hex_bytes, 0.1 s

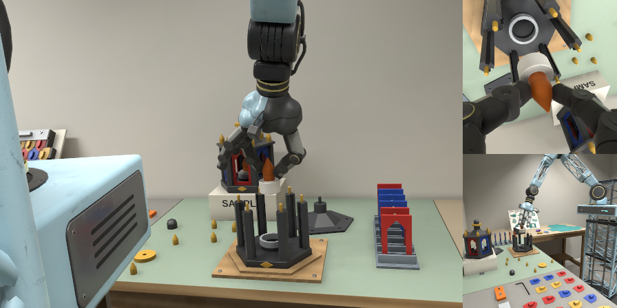R 61 214 894, -6 91 41, -87 -25 43, 20, tips 0 -21 175, 30 95 176, 0 22 177, -30 95 176. Camera 423, -2 20 98, 100 8 0

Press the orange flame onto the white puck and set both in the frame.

8087FF81B8047FC80EF92800800800800800800800800800800800800
